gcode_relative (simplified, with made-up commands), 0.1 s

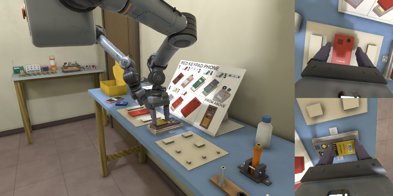R 405 -6 985, 1 -17 -98, -100 2 -1, 64. L 454 239 976, 42 -1 -91, -1 -100 1, 79. Base. Camera -99 -756 1382, 47 83 -30, 86 -50 -2

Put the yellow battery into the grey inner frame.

T1 G91 G1 X0.2 Y-0.2 Z-2.7 A0.0 B0.0 C0.0 S58.2
